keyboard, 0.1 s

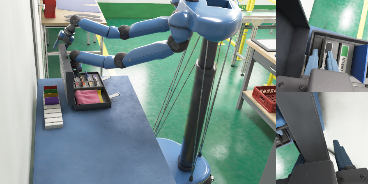R -452 864 1984, -49 87 -11, -84 -50 -20, 52. L -358 1041 1974, -16 87 47, 95 0 31, 20. Base. Camera 1102, 4 50 87, 100 -8 0

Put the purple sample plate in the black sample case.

L> d1 r8 s4
